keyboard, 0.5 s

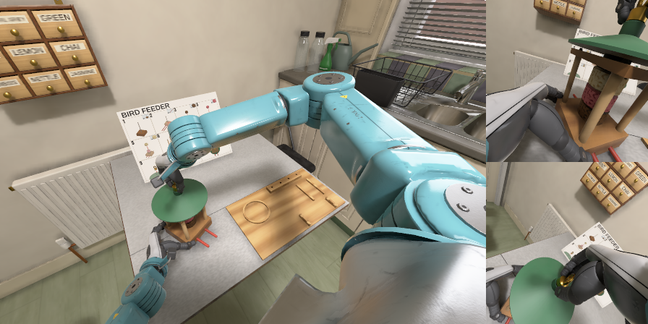R -185 403 373, 1 100 1, -74 0 68, 22, tips 15 29 124, 21 65 125, 5 66 126. L -208 593 340, 45 54 71, 84 1 -55, 96, tips 15 15 120, 22 -108 123, 5 -106 126. Base. Head -45 41. Camera 1369, 0 65 76, 100 0 0

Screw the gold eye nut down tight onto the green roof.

R> d2 f1 w1 q44 l1 z2 L> x4
